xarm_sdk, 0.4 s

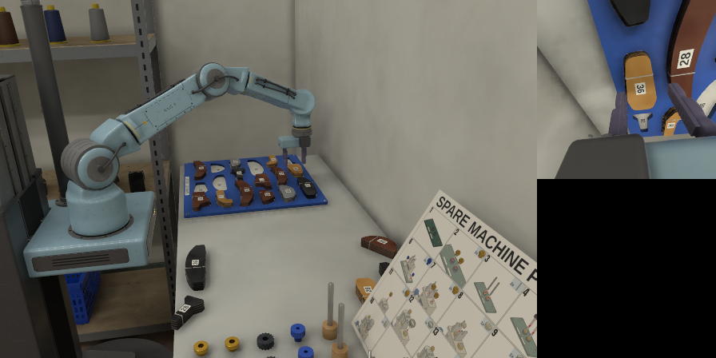R 676 292 839, 0 0 -100, -100 -5 0, 52. Base. Camera 350 -1164 1367, 13 92 -37, 99 -15 -3
arm.set_servo_cartesian([675.7, 292.1, 838.7, -179.9, -0.1, -87.0])
arm.set_gripper_position(609)
base.move(0.0, 0.0, 0.0)

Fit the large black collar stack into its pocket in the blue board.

arm.set_servo_cartesian([628.9, 229.4, 844.8, -180.0, -0.5, -66.4])
arm.set_gripper_position(658)
base.move(0.0, -0.1, 0.0)
